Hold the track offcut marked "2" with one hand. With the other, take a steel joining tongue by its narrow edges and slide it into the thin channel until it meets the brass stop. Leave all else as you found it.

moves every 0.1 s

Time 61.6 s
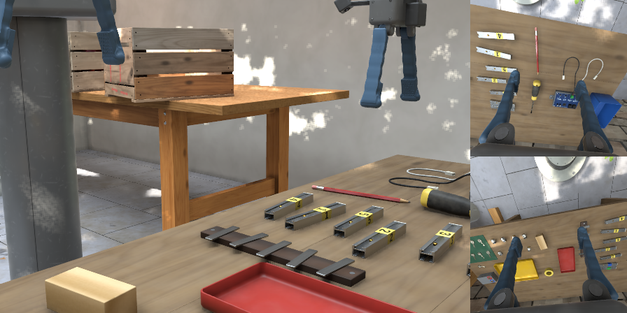C512 R449505406500600500568500573124e366449402 L564524478500600500568500573124e542460559

R500500500500500500481 L500500500500500500483
R503503501500495500500 L499501496500505500500
R508508501500487500462 L497502489500512500465
R517515503500477500500 L495505477500521500500
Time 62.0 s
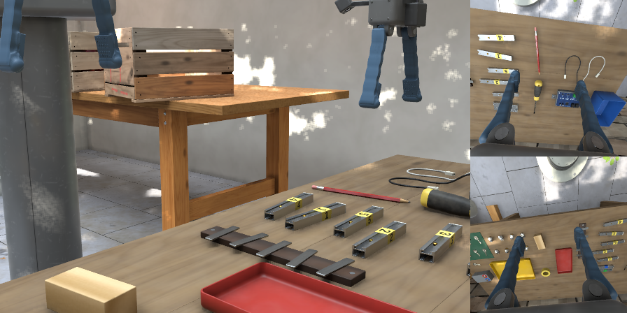C512 R450507406500600500563500578097e367450402 L563525476500600500573500568117e542461558

R525523504500468500460 L492508465500529500460
R534530506500463500481 L490510455500534500466
R539535506500460500477 L488511447500536500471
R542538507499460499500e542538527 L487512443500537499500
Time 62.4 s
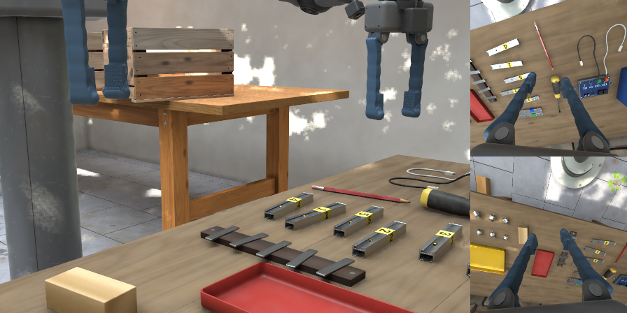C512 R461516408499600501526499596048e377459407 L560528462499600500593501537055e541471545

R544539507499459499478 L486513441500537499481
R543541507499459499500 L486514441500538499500
R542542507499459499490 L486515441500537499491
R539545508499460499500 L487520442499537499500e476522441
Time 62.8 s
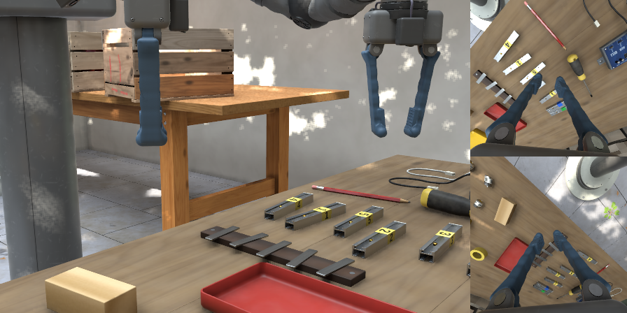C512 R475529410499600501481499598022e391469417 L556532443499600501600501496030e536479525

R537547509499460499500 L487525445499537499500e473521444
R532549509499459499500 L489534453499537499500
R527549508499459498500 L491541462499537499500
R520546507499462498500 L494544475499534499500
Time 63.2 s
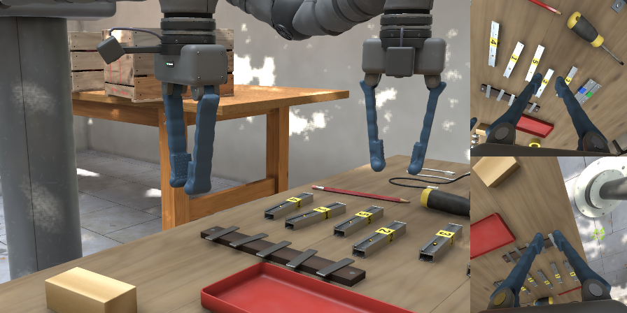C512 R485545413499600501440498580022e403474429 L552543428499600501590501455030e528485508

R514541506499467498500 L497542486499530499500
R509533504498476499500 L499535494499521499500
R505525503 L501528499499512499500
R502517502499494499500 L500518500
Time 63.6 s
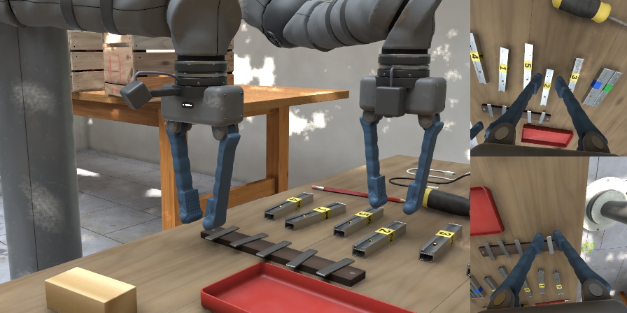C512 R488555414499600500422499562022e409477436 L551554425500600500577501436030e523489503

L501510500
hold
hold
L500500500500500500500
hold
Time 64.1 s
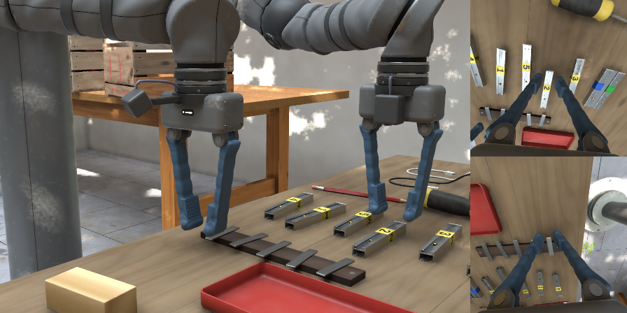C512 R488557414500600500421500561022e409478437 L552556425500600500576500435030e523489504

R501501500 L500501500
R502507500 L501505501
R503512501 L501510502
R503515501 L501514502
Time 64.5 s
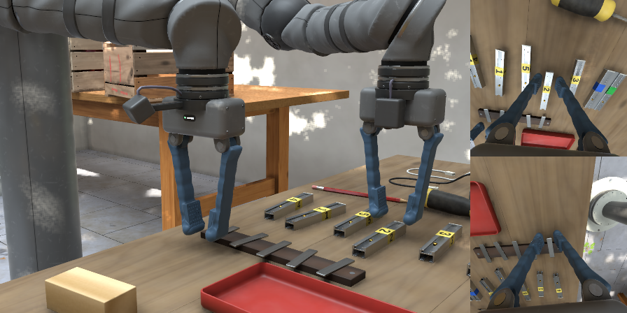C512 R488559415500600500421500561022e410477438 L552558426500600500576500435030e522490504

R502514501 L500515501
R501509500 L500513500
L500510500
hold
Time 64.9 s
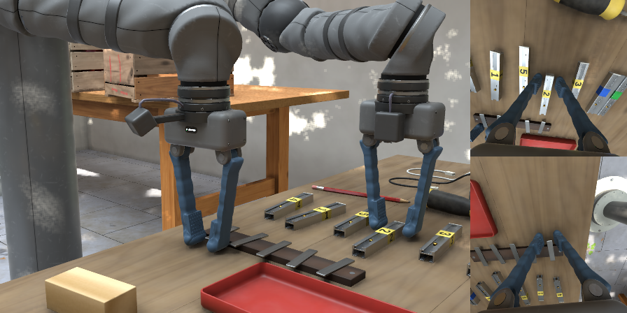C512 R489562415500600500421500561022e412477441 L552562426500600500576500435030e521491503

L500503500
hold
hold
hold
R500500500500501500478 L500500500500500500470
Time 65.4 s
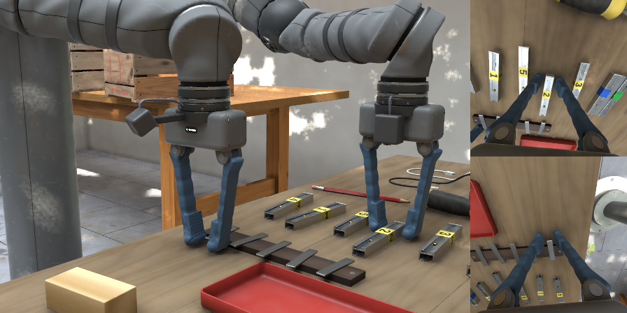C512 R489562415500600500421500561022e412477441 L552562426500600500576500435030e521491503

hold
hold
hold
hold
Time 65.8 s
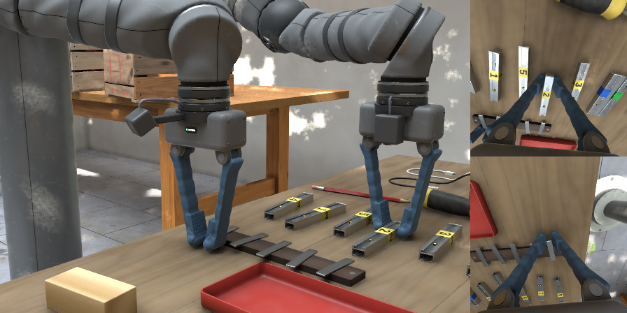C512 R489562415500600500422500562010e412477441 L552562426500600500576500435016e521491503

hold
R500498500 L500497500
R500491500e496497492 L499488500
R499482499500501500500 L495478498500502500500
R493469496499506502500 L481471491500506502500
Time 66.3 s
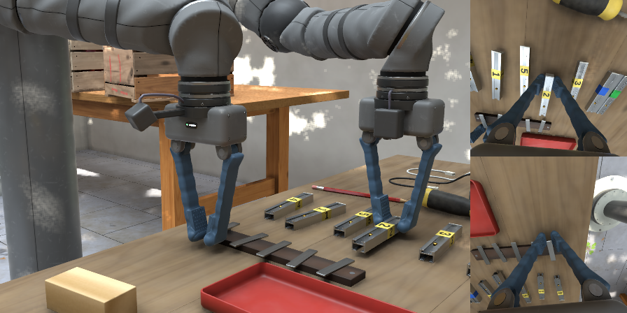C512 R489560415500600500422500562010e411477439 L552559426500600500576500435016e522490504

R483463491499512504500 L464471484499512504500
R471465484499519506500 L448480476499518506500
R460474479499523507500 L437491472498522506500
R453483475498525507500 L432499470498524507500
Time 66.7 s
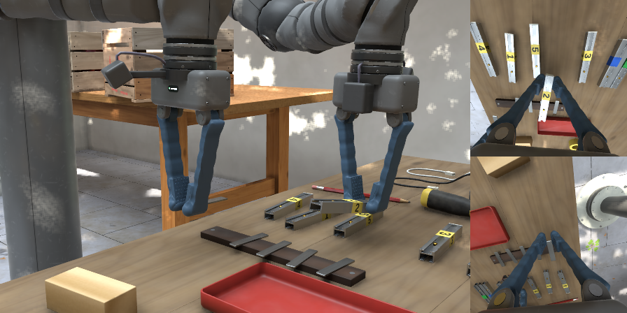C512 R482549411496600498433498575010e403476430 L538552419495600499564502423017e520491501

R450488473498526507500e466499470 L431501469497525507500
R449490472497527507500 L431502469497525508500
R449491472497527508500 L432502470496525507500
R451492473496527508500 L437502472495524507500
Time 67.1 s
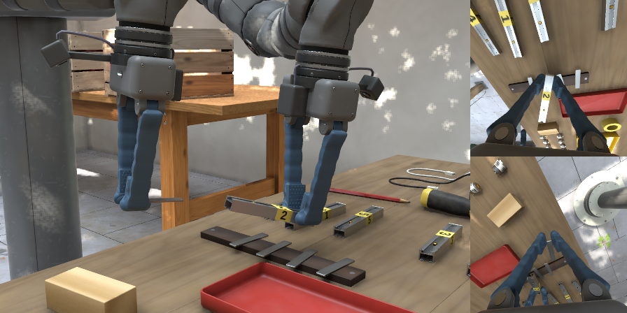C512 R468546403489599497454497589010e392476421 L518553411488599498543504410017e513493493

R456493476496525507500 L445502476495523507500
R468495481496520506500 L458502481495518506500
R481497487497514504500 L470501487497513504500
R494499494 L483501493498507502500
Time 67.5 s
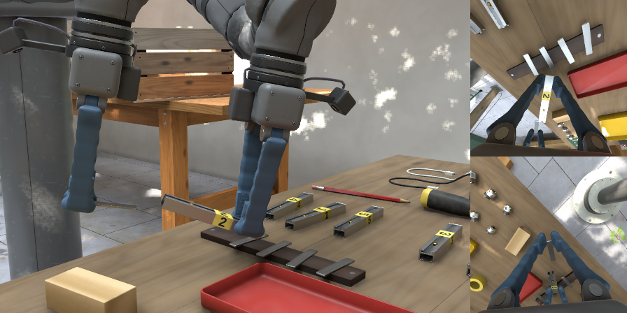C512 R454543395481598497481499598010e385474416 L500553403480598497519501402017e507494488

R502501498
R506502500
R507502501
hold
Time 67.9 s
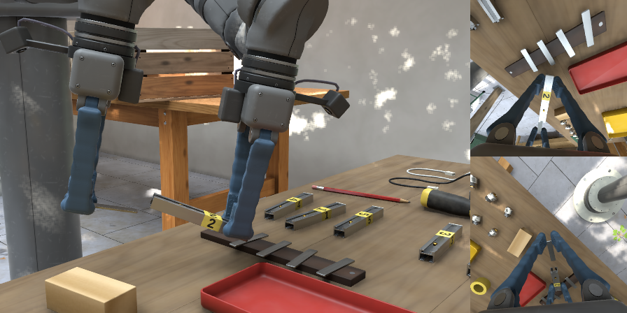C512 R455544395480598497484500599010e387474417 L498553402480598497516500401017e506494487

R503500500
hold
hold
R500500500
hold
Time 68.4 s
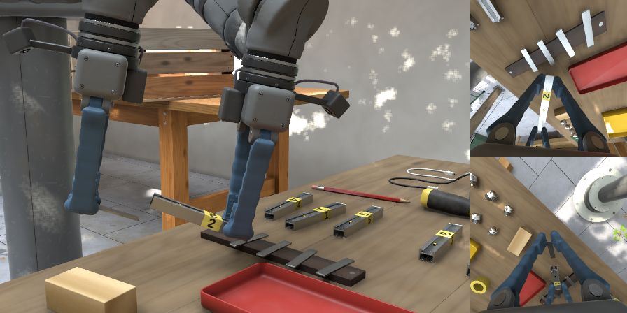C512 R456544395480598497484500599010e388474417 L498553402480598497516500401017e506494487

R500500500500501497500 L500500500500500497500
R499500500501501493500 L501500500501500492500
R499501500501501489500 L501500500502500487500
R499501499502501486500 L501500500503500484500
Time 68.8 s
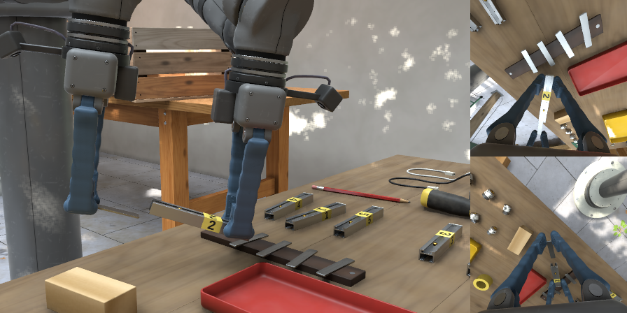C512 R455544395487599497485501599010e384475416 L498554402488599498516500401017e506494487

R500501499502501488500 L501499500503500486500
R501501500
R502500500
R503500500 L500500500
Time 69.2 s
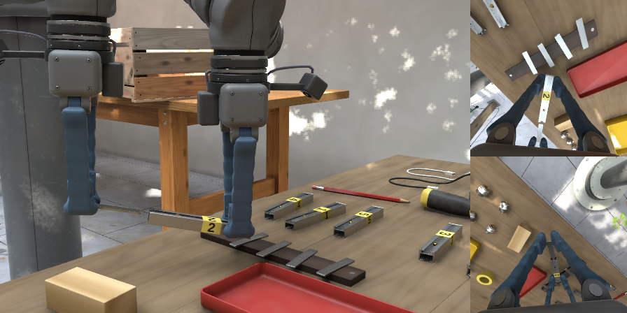C512 R456544395496600499485500599010e377478414 L498553402498600500516500401017e504494485

R502500500
hold
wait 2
R501500500
R502500501499500499500
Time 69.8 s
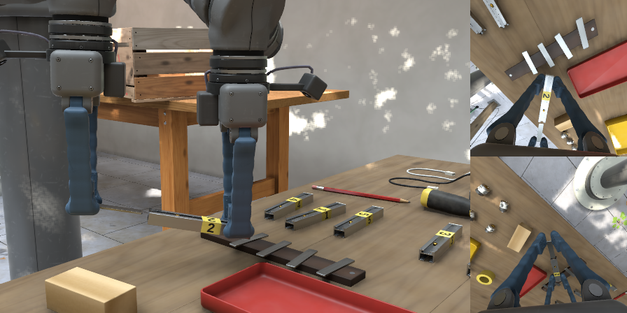C512 R456544395496600499485500599010e377478414 L498553402498600500516500401017e504494485

R503500501
R503501501
R503501500
R504501501
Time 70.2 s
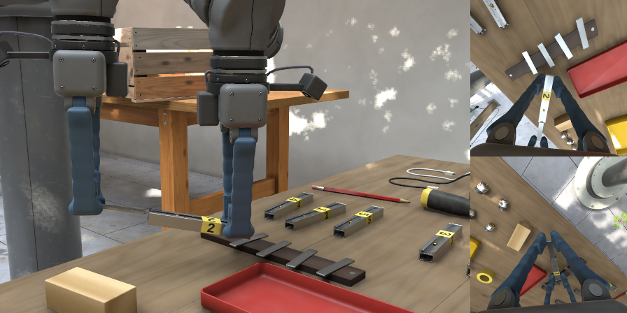C512 R457545395497600498485501599010e378478414 L498553402498600500516500401017e504494485

R505501501
R505501501
hold
R502500500
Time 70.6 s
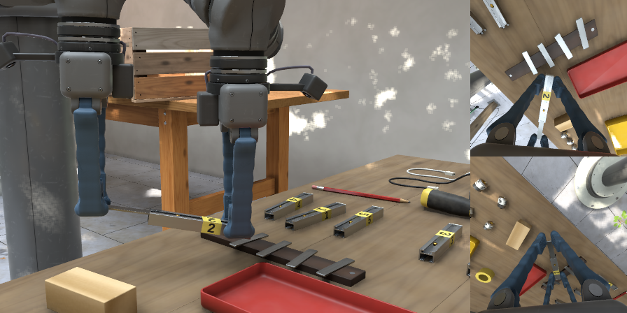C512 R459545395497600498485501599010e379478415 L498553402498600500516500401017e504494485

hold
hold
R502500501
R505501501
R508502502
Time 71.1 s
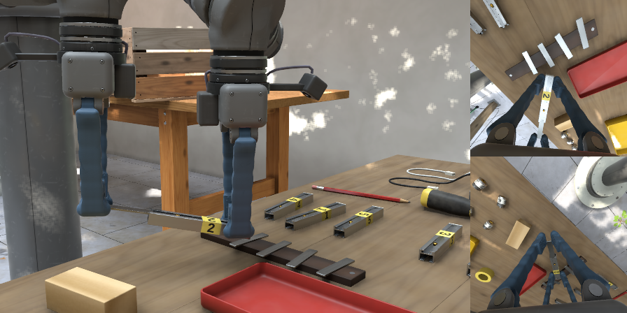C512 R459545396497600498486501599010e380478415 L498553402498600500516500401017e504494485

R510502502
R511502502
R511502502
R509502501
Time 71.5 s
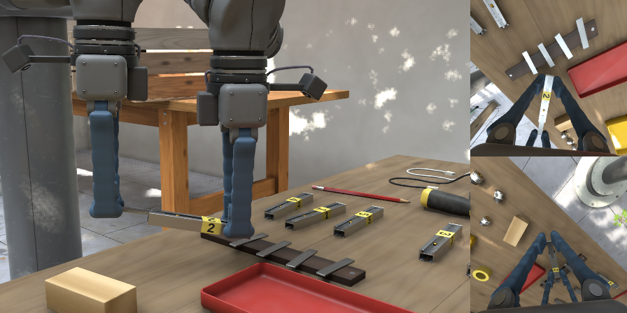C512 R463546396496600498486501599010e384477417 L498553402498600500516500401017e504494485

R508502501
R507501501
R506501501
hold
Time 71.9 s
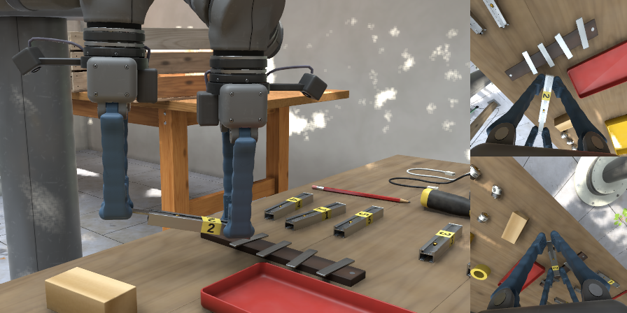C512 R465546396497600498485501599010e386477418 L498553402498600500516500401017e504494485

hold
hold
R501500500500501500517
hold
hold
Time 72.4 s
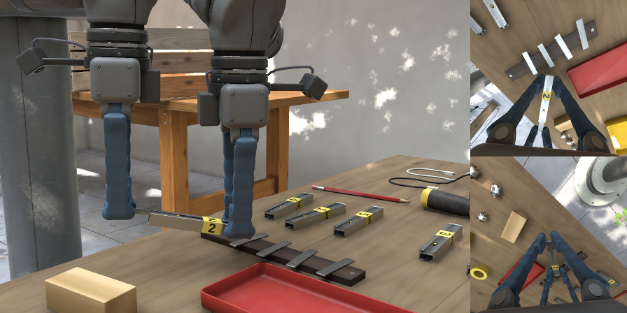C512 R465546397496600498486501599010e387477418 L498553402498600500516500401017e504494485

R500500500
hold
hold
hold
hold
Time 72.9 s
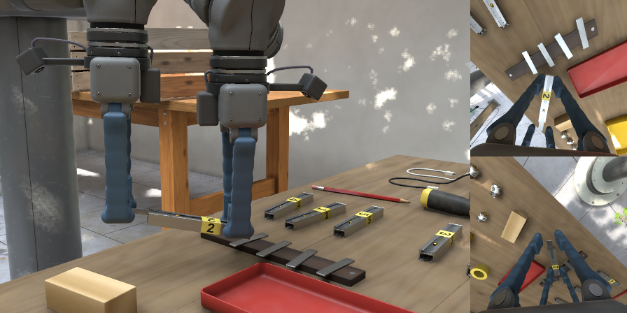C512 R465546397496600498486501599027e387477418 L498553402498600500516500401017e504494485

R498499500
R489495498
R479487497
R467475494501500499500
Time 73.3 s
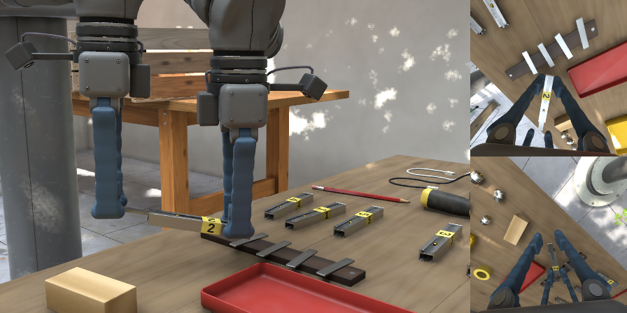C512 R462544396497600498486502599027e384477417 L498553402498600500516500401017e504494485

R460464493 L501500500
R458454493501500498500 L505500502500498500500
R462449494 L511500505501495500500
R470454495502500499500 L519499509501491500500
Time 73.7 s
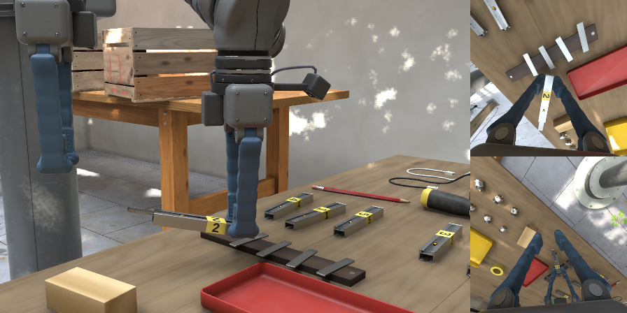C512 R450532394499600498486502599027e369473409 L499553403498600500518500402017e505494486

R478465496502500499500 L527499513500487500500
R487479497 L536499517500484500500
R493490499 L544499520500481500500e518501521
R498496500 L548498522500480500500
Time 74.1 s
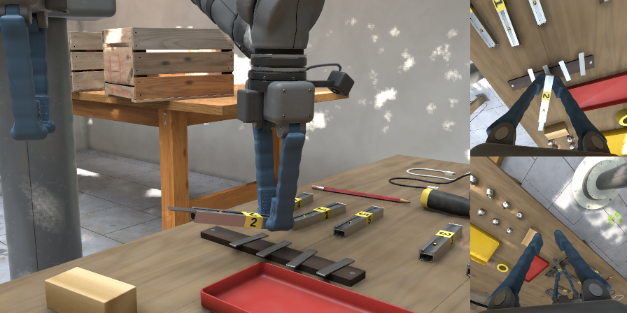C512 R445523393500600499486501599027e362468405 L512553408498600500536501407017e510494491

L551498524500480500500
L552498525500480500500
L553498524500480500500
L553498524500479500500
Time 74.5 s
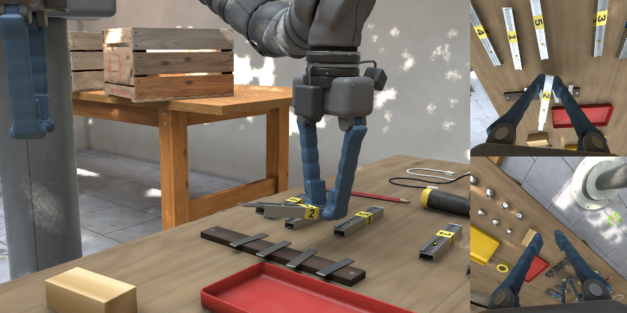C512 R445523393500600500486500599027e362467405 L528552416498600500557501418017e516493498

L553498524500480500500
L553499525501481499500
L552502524502484497500
L544507520504487496500
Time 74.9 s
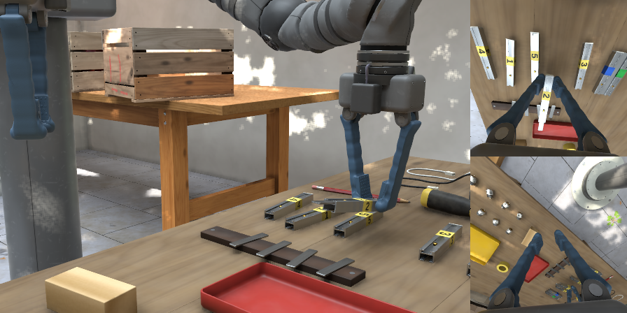C512 R445523393500600500486500599027e362467405 L546553424499600501572501431017e522490503

L535513516505491495500
L522517510
L511517505504498496500
L504516502505500495500
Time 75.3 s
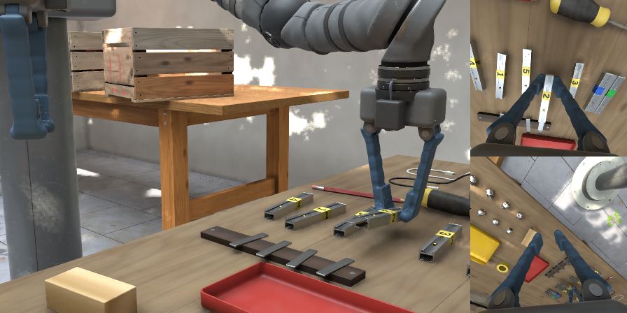C512 R445523393500600500486500599027e362467405 L553558427503600506576501435017e522489502

L501514501507500493500
L500511500508500492500
L501508500507500493500
L500505500505500495500
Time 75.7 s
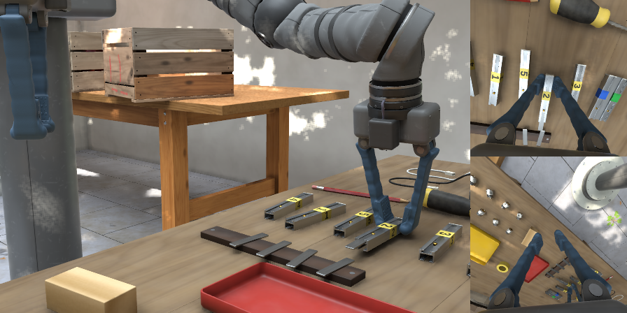C512 R445523393500600500486500599027e362467405 L553561427511598514576501436017e519489497

L500504500504500497500
hold
L500501500501500499500
hold
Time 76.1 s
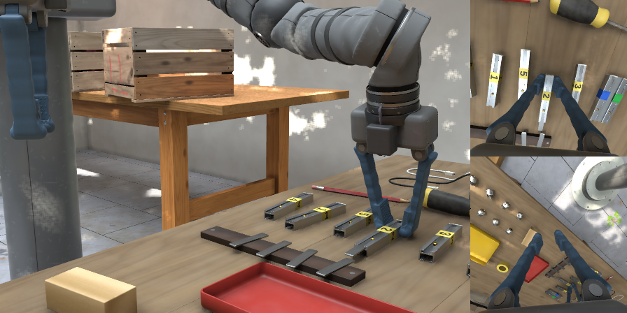C512 R445523393500600500486500599027e362467405 L553562427513598516576501436017e518489495

hold
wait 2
L500500500500500500517
hold
hold
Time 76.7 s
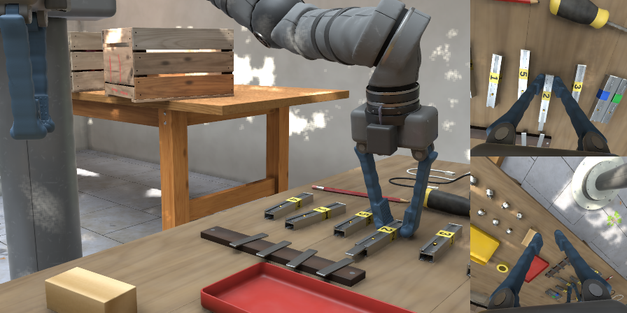C512 R445523393500600500486500599027e362467405 L553562427513598516576501436026e518489495

hold
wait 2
L500499500
L499497500
L499493499
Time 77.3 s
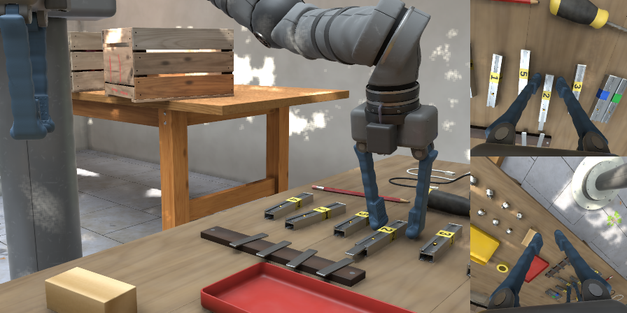C512 R445523393500600500486500599027e362467405 L553562427513598516576500436034e518489495

L499488499
L500476501
L500458505
L501446515
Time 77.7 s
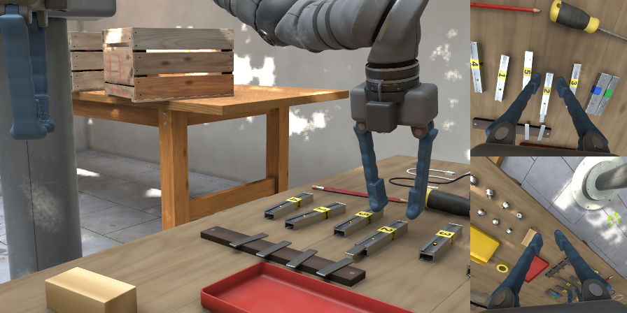C512 R445523393500600500486500599027e362467405 L553553428513598516576500436034e520488497

L503441527
L504447534
L504457533
L503470525
